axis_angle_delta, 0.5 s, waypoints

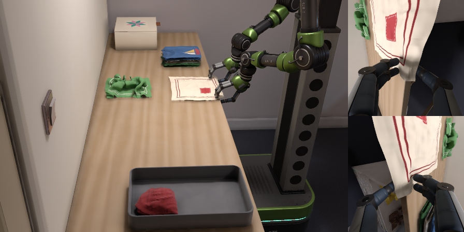R 297 -175 4, 77 -1 -64, 64 0 77, 31, tips 0 -25 145, 12 23 146, -12 23 146. L 300 42 4, 77 -1 -64, -64 1 -77, 27, tips 0 22 146, 12 -22 146, -12 -21 147. Base. Camera 669 1728 914, -7 -86 -51, -100 8 1

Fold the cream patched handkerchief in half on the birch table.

right position: -0.5 0.0 0.5; gripper: 1.6; thumb: 0.0 0.8 0.0; index: 0.0 -0.7 0.0; middle: 0.0 -0.9 0.0
left position: -0.5 0.0 0.5; gripper: 0.7; thumb: 0.0 -1.1 0.0; index: 0.0 0.9 0.1; middle: 0.0 1.1 0.0
base: 0.0 0.0 0.0
